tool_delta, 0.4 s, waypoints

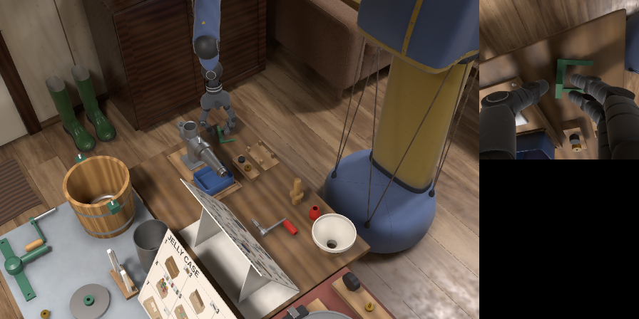R -127 1575 1510, 5 98 -17, 97 0 23, 33, tips 0 -29 177, 15 27 178, -15 27 178. Base. Camera 1621, -2 76 65, 100 3 0

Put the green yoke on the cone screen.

R500500500500500500490t500505500i500495500m500496500 B499500500
